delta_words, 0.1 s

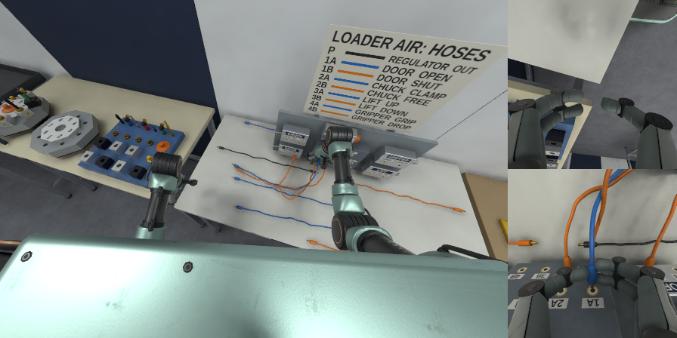R 307 686 433, 5 99 15, -97 0 26, 7, tips 0 -13 130, 12 10 131, -12 12 131. L -320 661 269, -26 97 1, -3 0 -100, 22, tips 0 20 129, 12 -19 130, -12 -19 131. Base. Camera 787, 0 87 50, 100 0 0

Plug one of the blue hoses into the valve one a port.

R right 2 up 1 away 6 close 7t500514491i500489493m500487493 L right 0t500501500i500499500m500500500 B500500500
